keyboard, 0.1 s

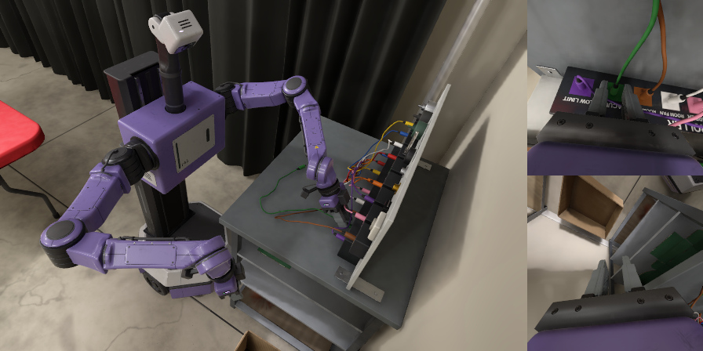R -4 843 379, 29 96 6, -19 0 98, 27. L 334 823 613, 52 79 -33, 52 0 85, 27. Base. Camera 1674, 6 72 69, 100 -8 0

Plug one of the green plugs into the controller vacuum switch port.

L> a3 r1 w2
